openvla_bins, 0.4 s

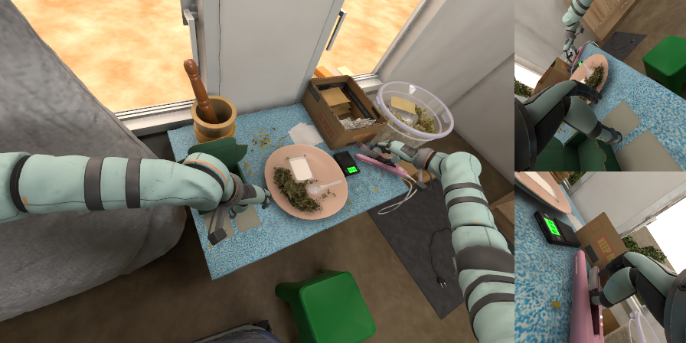R 402 -56 709, -29 13 95, -58 -81 -7, 21, tips 14 19 104, 12 68 105, 5 37 62. L -21 91 502, -15 51 85, -91 27 -33, 67, tips 13 1 105, 18 -79 105, 4 -79 106. Base. Head -17 30. Camera 535, 15 -50 -85

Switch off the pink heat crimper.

130 129 128 123 129 121 116 127 122 128 128 130 129 128 128 128 128 128 128 128 128 128 212 128 128 128 128 128 128 128 128 128 128 128 128 128 128
